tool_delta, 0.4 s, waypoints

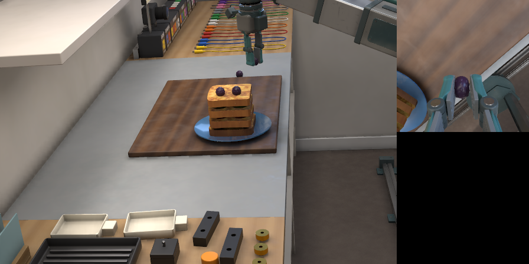R 104 546 1781, 0 100 1, 79 -1 62, 17. Base. Camera 1538, -4 39 92, 100 10 0

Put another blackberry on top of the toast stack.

R416379462501500500499 B500500500
